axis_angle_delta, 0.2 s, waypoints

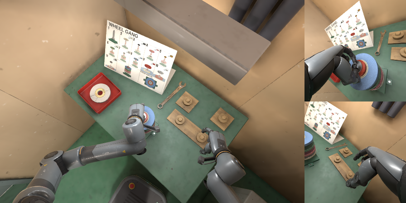R 564 -98 228, -7 23 -97, 96 28 -1, 48, tips 17 2 124, 27 90 125, 6 44 75, -13 40 67. L 520 209 185, 0 -1 -100, -81 -59 1, 10, tips 17 -28 107, 26 -64 109, 6 -44 75, -13 -41 66. Base. Camera 351 18 1076, 28 20 -94, 53 -85 -2

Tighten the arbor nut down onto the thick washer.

right position: 0.0 0.0 0.0; gripper: 4.8; thumb: 0.0 0.0 0.0; index: 0.0 0.0 0.0; middle: 0.0 0.0 -0.1; ring: 0.0 -0.1 -0.1
left position: -0.2 -0.2 0.1; rotation: 0.11 0.01 0.99 10.1; gripper: 0.6; thumb: 0.0 -0.1 0.0; index: 0.0 0.4 0.0; middle: 0.0 0.0 0.0; ring: 0.0 0.1 -0.1
base: 0.0 0.0 0.0
